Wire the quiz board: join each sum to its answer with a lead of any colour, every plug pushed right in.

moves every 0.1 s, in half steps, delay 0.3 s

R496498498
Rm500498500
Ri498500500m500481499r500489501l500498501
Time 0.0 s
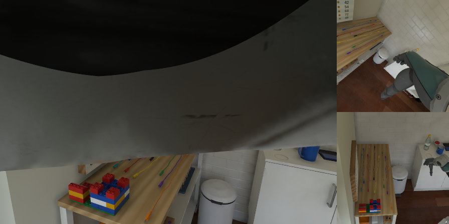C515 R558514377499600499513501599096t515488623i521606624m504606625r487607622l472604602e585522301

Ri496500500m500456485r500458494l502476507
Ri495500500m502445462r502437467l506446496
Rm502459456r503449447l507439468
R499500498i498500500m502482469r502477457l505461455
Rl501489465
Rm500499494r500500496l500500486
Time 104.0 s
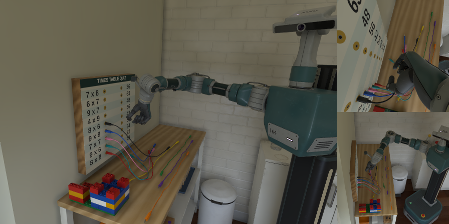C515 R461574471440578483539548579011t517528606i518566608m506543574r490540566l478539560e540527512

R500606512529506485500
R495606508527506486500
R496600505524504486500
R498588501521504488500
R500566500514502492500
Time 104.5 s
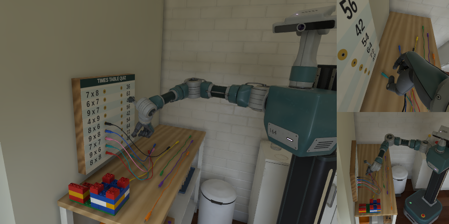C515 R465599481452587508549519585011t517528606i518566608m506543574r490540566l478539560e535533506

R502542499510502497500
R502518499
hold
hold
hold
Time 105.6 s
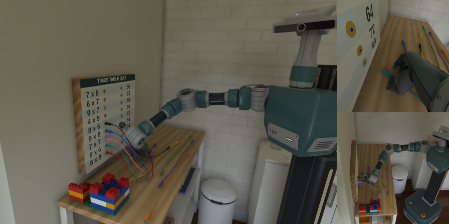C515 R460623484461589524553500585011t517528606i518566608m506543574r490540566l478539560e527546490

R503510498
hold
hold
Rt500503500i500497500
Rt500505500i500495500
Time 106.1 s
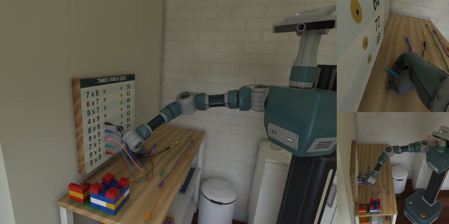C515 R458628485461589524553500585011t518529606i518565608m506543574r490540566l478539560e527549487

hold
Ri500495500
Ri500495500
Rt499501500
Rt499502500
Rt500502498i501497498m500500499r500500499l501500499
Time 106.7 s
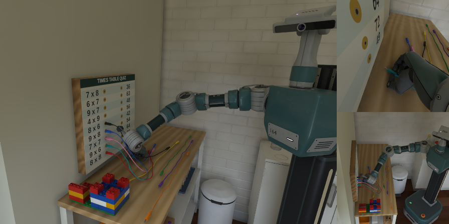C515 R458628485461589524553500585004t518533606i518561608m506543574r490540566l478539560e527549487

R502502499m500500498r500500498
Rt500503499i501496499l500500498
Rm500500498r500500498
hold
hold
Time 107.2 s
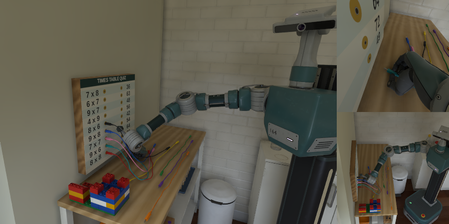C515 R458628485461589524553500585001t518534605i519558607m506543573r490540565l479539559e527549487

R502488499
R504478502500498500500
R508478518499496498500t500504498i500496498
R516486535498496497500t501505498m500500499r500501499l501500499
R519492547498496497500i501495498m500500498r500501498l501501498
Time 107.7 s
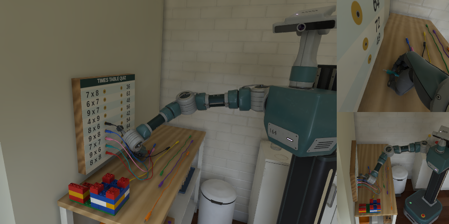C515 R458627485461589524553500585001t518534606i519557608m506543571r490540563l478539557e527549488

R520494549498494497500t501506498i501494498m500500497
R518498545497494495500i501493497r500501498l500501498
R516502539498494497500t501508497i501493496m500501498r500501498
R509510523t501509496i502492495m500501498r500501498l500500498
R504516507t501507497i501494497l500500499
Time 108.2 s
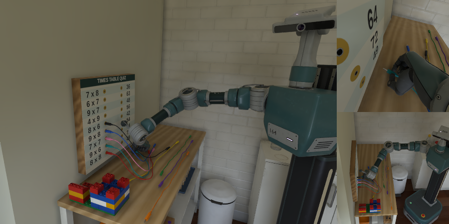C515 R462624496463591521548500588000t518535606i519556608m507543569r490541562l479540556e531545498

R502512499t500502499i500498499m500499500r500500501l500500501
Rt500499500i499500500m500499501l500500501
Rt500498500i500501500
Rt500497500i500502500m500500501
Rt500497501i500503500
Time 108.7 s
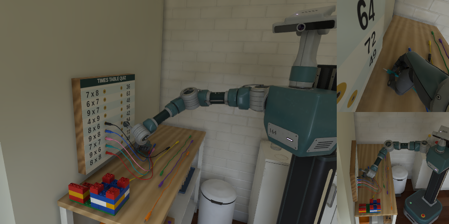C515 R463627500464591519547500588000t518535606i519556608m507544567r490542560l478540555e533545501

Rt500494502i499508500m500500501r500499501l500500501
Rt500496500m500500502r500499503l500500502
Rt500498499m500500505r500499503
Rr500499503l500500502
R503494498i500501499m500500504
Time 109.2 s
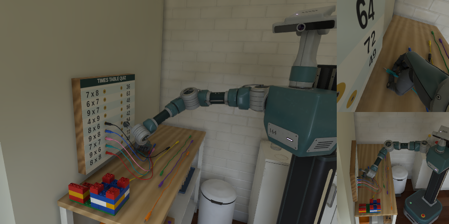C515 R463627500464591519547500588008t518529608i518562608m507543568r490541562l478540555e533546501

R507482496r500500502l500500501
R510470497l501499502
R510464497
R510466497
R508478498
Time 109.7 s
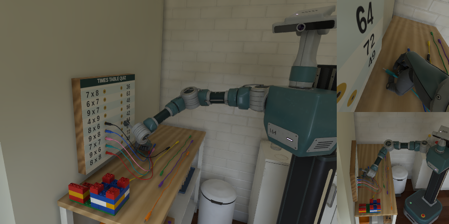C515 R464625500464591519547500588011t518529607i518565607m507543574r490540566l478540558e534545502

hold
hold
R516496493499508498500
R532492488497516499500
R541488487495528499500
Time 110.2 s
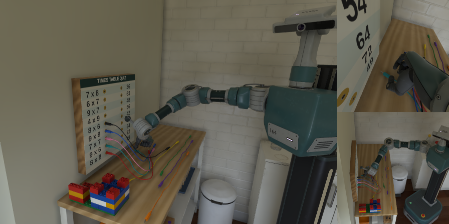C515 R465619500464591519547500588011t518529607i518565607m507543574r491540566l479539559e535542505

R543486491492540498500
R539486495490548499500
R534486498490552499500
R532486499489554497500
R532486499489554497500e495498496
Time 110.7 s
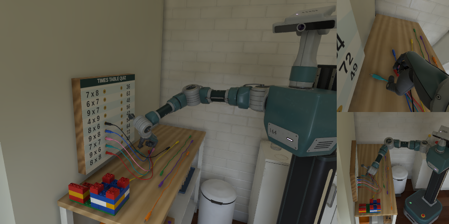C515 R474617497470593523567503574011t518529607i518565607m507543574r491540566l479539559e536542506

R532484502489554497500
R531486500489554497500
R526506501492546498500
R517526501495538499500
R509536499495526499500
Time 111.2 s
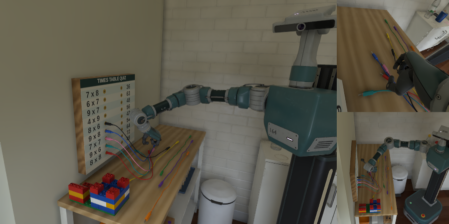C515 R483613498484595525594507532011t518529607i518565607m507543574r491540566l479539559e536541506

R503534498497514499500
R502520499
hold
R503498501498500501500
hold
